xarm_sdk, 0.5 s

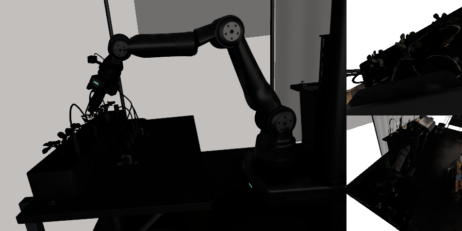R 687 94 183, 56 -9 -82, -20 -98 -4, 11. Base. Camera 379 865 348, 6 -96 -27, -99 -3 -11
arm.set_servo_cartesian([687.3, 93.6, 183.2, -177.6, -34.8, -12.9])
arm.set_gripper_position(83)
base.move(0.0, 0.0, 0.0)

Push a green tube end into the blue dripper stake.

arm.set_servo_cartesian([691.9, 90.2, 174.7, -180.1, -34.4, -11.0])
arm.set_gripper_position(0)
